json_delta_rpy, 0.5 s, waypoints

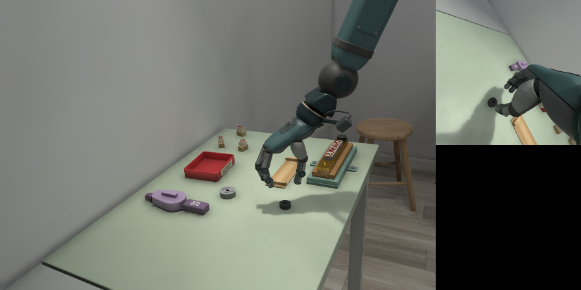R 545 -197 68, 0 0 -100, 92 -40 0, 42, tips 15 19 125, 21 75 125, 4 76 125. Base. Camera 917 450 473, -31 -87 -39, -92 37 -10

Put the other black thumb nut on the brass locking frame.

{"arm": {"position": {"x": 0.9, "y": 1.5, "z": -55.8}, "rotation": {"roll": 0.1, "pitch": -0.2, "yaw": 0.0}, "grip": 0.44, "thumb": {"thumb_x": 0.1, "thumb_y": -0.4, "thumb_z": 0.0}, "index": {"index_x": -0.1, "index_y": 0.3, "index_z": 0.5}, "middle": {"middle_x": 0.0, "middle_y": -0.8, "middle_z": 0.5}}}
